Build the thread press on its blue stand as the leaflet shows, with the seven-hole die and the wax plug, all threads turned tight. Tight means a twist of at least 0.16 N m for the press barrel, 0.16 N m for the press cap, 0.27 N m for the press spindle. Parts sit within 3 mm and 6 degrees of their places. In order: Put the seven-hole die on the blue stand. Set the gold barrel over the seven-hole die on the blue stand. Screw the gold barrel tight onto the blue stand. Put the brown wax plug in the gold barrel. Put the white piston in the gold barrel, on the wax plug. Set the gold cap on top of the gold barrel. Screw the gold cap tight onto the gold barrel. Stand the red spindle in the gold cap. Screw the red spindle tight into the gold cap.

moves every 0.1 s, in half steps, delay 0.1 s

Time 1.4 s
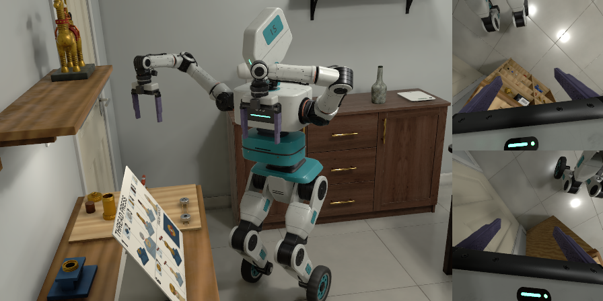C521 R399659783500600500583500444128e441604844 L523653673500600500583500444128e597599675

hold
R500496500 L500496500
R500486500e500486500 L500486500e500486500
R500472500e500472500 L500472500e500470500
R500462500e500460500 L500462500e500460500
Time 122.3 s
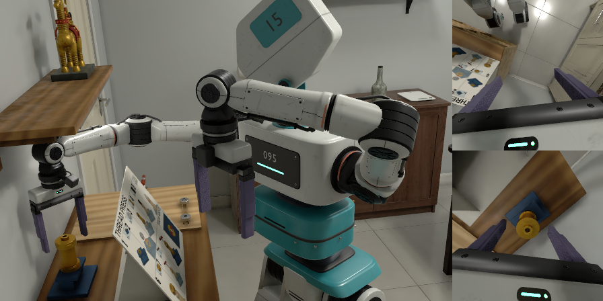C521 R379670533500600500430500428102e426611591 L493618456500600500561500421128e564566436

R503454510
R506460527e503478526
R507474553
R509488582
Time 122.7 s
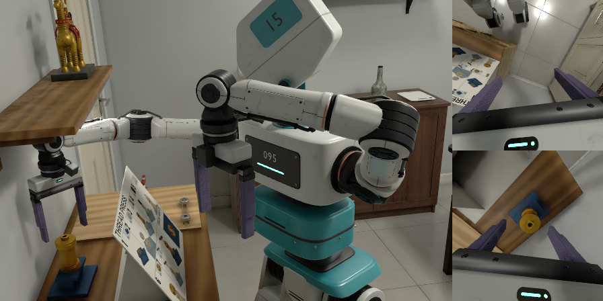C521 R380662536500600500430500428102e427607593 L493618456500600500561500421128e564566436

R513500601504494503500
R511506606507486508500
R510510607510480510500
R511512606510478510500
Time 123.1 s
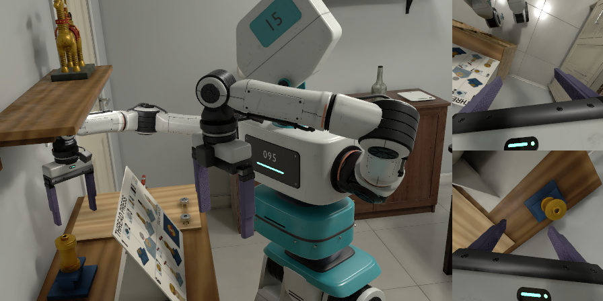C521 R382661556496600502434499425102e430608613 L493618456500600500561500421128e564566436

R511514606510478510500
R510514607509480511500
R511512606509480511500
R510512604509480511500
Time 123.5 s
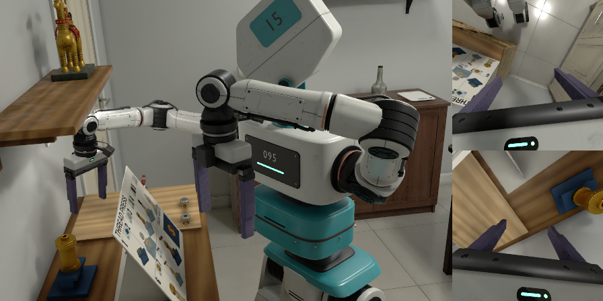C521 R384664580486599508447499415102e439611633 L493618456500600500561500421128e564566436

R510514604507480512500
R510514604507480512500
R513512605507478512500
R512508603505478513500e589522560 Le498500501
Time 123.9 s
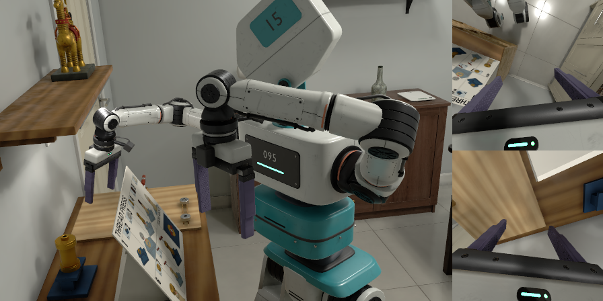C521 R387667603475596510462499408102e454615650 L493618456500600500561500421128e564566436

R512504603505480513500e591526552
R514500602505480513500e593524544
R521496603505480513500e598522536
R528490599503480514500
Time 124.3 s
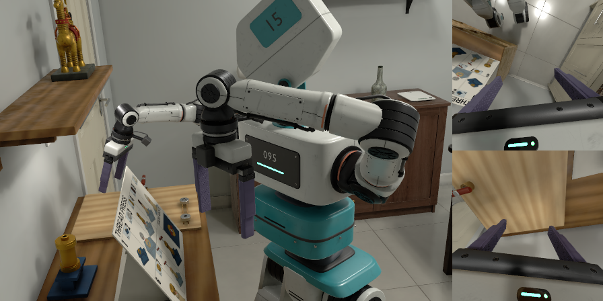C521 R390668626464593508477499403102e475619662 L493618456500600500561500421128e564566436

R533494596502478515500
R537502594502478515500
R538512593502480515500e599532502
R539520590502480515500e590538493
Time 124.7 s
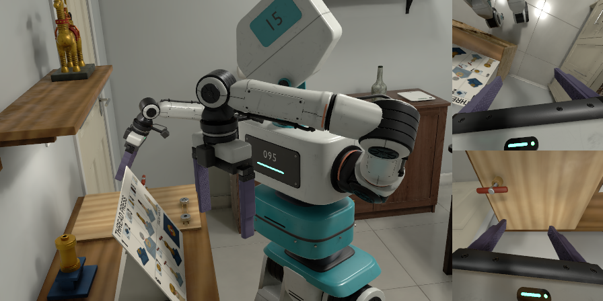C521 R397667647452588502494499400102e499625667 L493618456500600500561500421128e564566436

R534526582501480513500e574536488
R530530570500482512500e558534486
R520534548500486509500e539530487
R510532526501492506500e520522491
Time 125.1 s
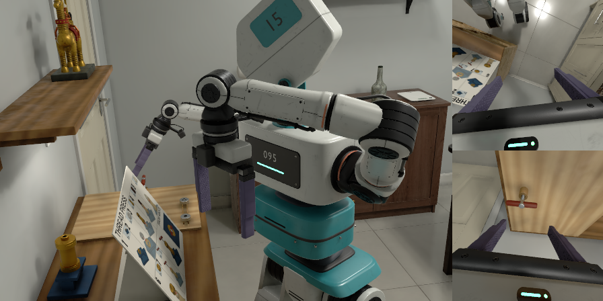C521 R405672665444582494508499400102e516633665 L493617456500600500561500421128e564566436

R503522510
R501508502
hold
hold
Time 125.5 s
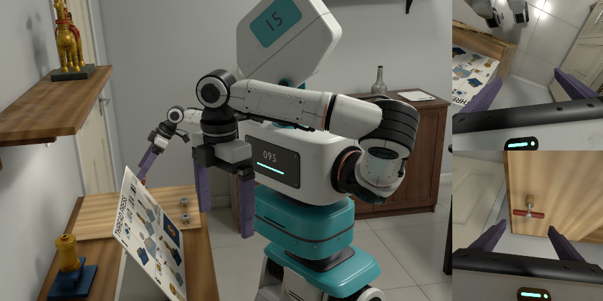C521 R406677668441581492512500401102e519636663 L493618456500600500561500421128e564566436

R500504500e501490497 Le502490495
R500518500
R499534503500498500500
R501544502
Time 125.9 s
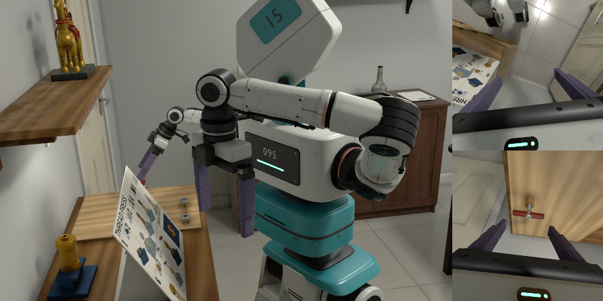C521 R406679668442581493512500401102e519635663 L493617456500600500561500421128e564565435

R500542500
R500534500
R500524500
R500512500
